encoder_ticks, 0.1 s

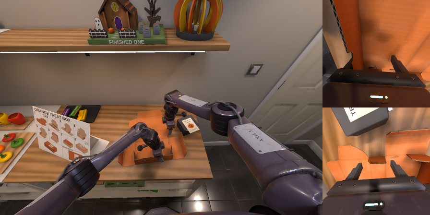R joints 72 9 -99 39 -64 -3 29, 611 -117 86, 7 3 -100, -100 -3 -7, 84. L joints 40 5 -60 55 -62 -36 23, 466 -48 18, -2 -26 -97, 100 3 -3, 89. Torso joints 933. Base. Head -7 46. Camera 137 -9 785, 69 -8 -72, -12 -99 0
2862,2147,926,2487,1314,2009,2374,84,2505,2108,1361,2670,1342,1635,2309,89,933,0,0,2048,1969,2569

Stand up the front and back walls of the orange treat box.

2844,2117,914,2425,1343,2020,2349,84,2506,2100,1363,2647,1336,1643,2304,87,932,0,0,2048,1969,2569
